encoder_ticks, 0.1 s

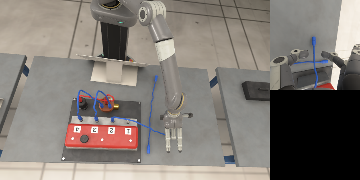R joints -46 70 -17 53 14 47 3, 705 513 113, 25 23 -94, 95 14 28, 37, tips 0 -31 158, 30 123 159, 0 29 160, -30 125 157. Torso joints 899. Base. Camera 955 244 1055, -43 2 -90, -18 98 11
1529,2844,1851,2649,2203,2583,2077,37,0,-31,158,30,123,159,0,29,160,-30,125,157,899,0,0,2048

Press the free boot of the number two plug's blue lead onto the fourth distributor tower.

1534,2883,1870,2635,2207,2510,2045,37,0,-32,158,30,125,156,0,29,160,-30,125,157,899,0,0,2048
